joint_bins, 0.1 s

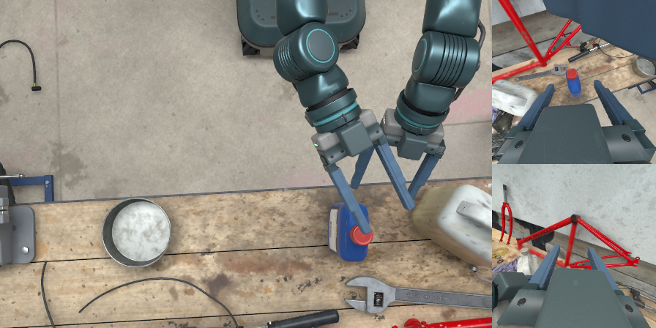R joints -1 102 126 62 -28 -65, 889 -61 467, 88 42 -22, 43 -90 0, 56. L joints -13 118 146 1 -48 -2, 852 -24 342, 65 -17 -74, -25 -97 0, 80. Torso joints 891. Camera 864 -246 1135, -8 0 -100, 6 100 0

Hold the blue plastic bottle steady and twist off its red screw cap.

128 128 128 130 128 126 179 128 128 128 128 130 128 255 120
